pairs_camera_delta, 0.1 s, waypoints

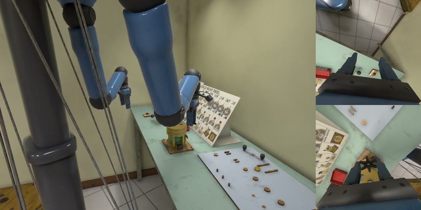R 167 82 935, 3 95 30, -45 28 -85, 46. L -217 0 1254, 5 90 43, -60 -32 74, 64. Base. Camera 527, -3 -96 -30

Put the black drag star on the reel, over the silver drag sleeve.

R: position x=-10 y=-11 z=+12 rotation rx=-0.1 ry=-8.1 rz=-2.5 grip=-4 | L: position x=+0 y=+0 z=+0 rotation rx=-0.1 ry=+0.0 rz=+0.1 | base forward=+0 left=+0 turn_left=+0.0
